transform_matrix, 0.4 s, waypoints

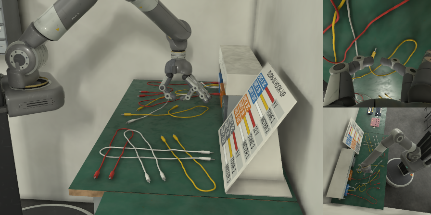R 627 -97 38, -3 -8 -100, 71 -71 4, 15, tips 0 -20 158, 30 125 157, 0 18 160, -30 124 157. Base. Camera -120 -1391 560, 43 83 -35, 89 -46 0
matrix: 0.707 0.706 -0.030 0.627 0.702 -0.707 -0.083 -0.097 -0.080 0.038 -0.996 0.038; gripper: 0.015; thumb: 0.000 -0.020 0.158; index: 0.030 0.125 0.157; middle: 0.000 0.018 0.160; ring: -0.030 0.124 0.157
base: 0.000 0.000 0.000

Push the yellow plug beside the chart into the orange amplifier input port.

matrix: 0.278 0.961 0.008 0.620 0.949 -0.273 -0.157 -0.097 -0.149 0.052 -0.988 0.040; thumb: 0.000 -0.021 0.158; ring: -0.030 0.123 0.158
